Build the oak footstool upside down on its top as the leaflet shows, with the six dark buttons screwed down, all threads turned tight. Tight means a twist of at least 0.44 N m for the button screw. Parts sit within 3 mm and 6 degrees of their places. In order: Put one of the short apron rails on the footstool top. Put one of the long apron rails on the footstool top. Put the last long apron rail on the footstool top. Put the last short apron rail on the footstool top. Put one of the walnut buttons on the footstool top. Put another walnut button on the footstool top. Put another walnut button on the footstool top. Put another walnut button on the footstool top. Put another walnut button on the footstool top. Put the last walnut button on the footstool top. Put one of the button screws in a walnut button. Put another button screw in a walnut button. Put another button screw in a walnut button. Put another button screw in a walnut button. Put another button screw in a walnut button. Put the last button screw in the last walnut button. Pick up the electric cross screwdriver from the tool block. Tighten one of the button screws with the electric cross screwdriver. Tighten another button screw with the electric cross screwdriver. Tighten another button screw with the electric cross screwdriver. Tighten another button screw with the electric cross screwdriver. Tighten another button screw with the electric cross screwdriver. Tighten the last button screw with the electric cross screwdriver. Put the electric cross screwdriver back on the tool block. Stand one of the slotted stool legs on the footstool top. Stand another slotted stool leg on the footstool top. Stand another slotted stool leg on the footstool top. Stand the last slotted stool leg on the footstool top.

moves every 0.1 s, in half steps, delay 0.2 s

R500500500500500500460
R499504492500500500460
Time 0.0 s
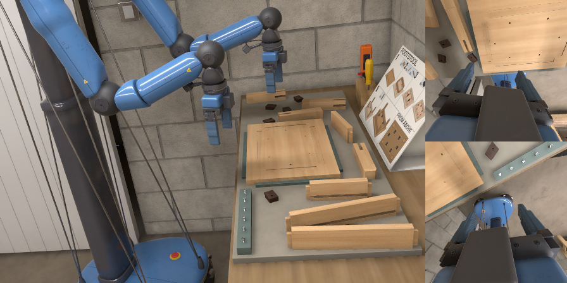C526 R488636534500600500464500407094e412601542 L537636617500600500464500407094e462596636

R497508478500500500460
R493520452500502500460
R490532424500506500470
R487540405500508500500
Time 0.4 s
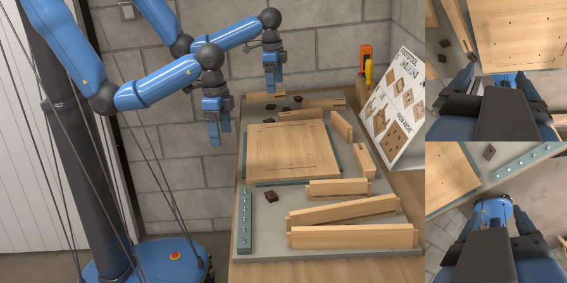C526 R488639528500600500463500407060e412601541 L537636617500600500464500407094e462596636

R486544396500510500500
R487544395500514500500
R487544392498514499500
R487544392498512499500
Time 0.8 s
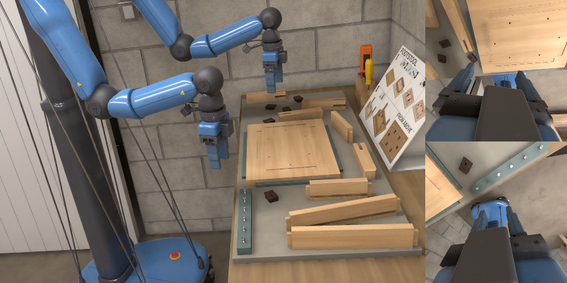C526 R485648506500600501456501410044e411600535 L537636617500600500464500407094e462596636

R487544395498512499500
R489542396497512500500
R488540400497510500500
R490532420498506499500
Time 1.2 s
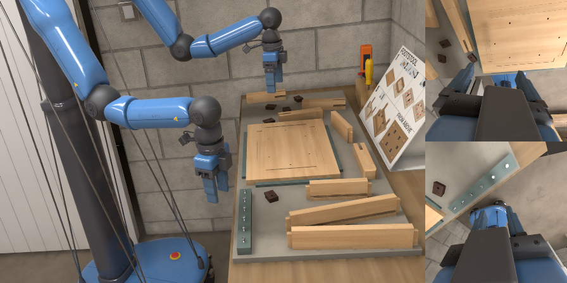C526 R482658482500600501447500415044e415597525 L537636617500600500464500407094e462596636

R494520448
R498510473
hold
hold
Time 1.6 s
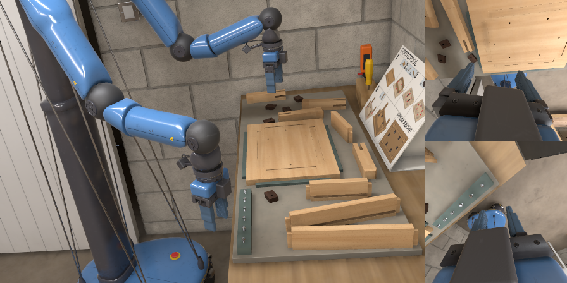C526 R481664469500600500445500416044e418594518 L537636617500600500464500407094e462596636

hold
hold
B502499503
B506498511
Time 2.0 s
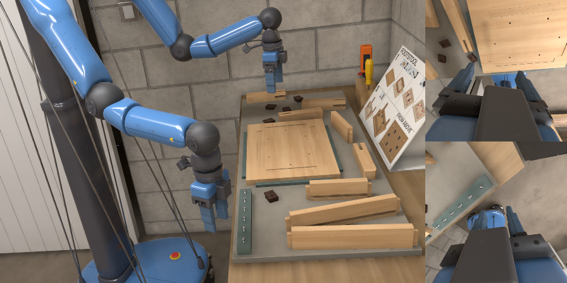C526 R481664469500600500445500416044e418594518 L537636617500600500464500407094e462596636

B512497521
B517495531
B522494539
R504502498 B526493546
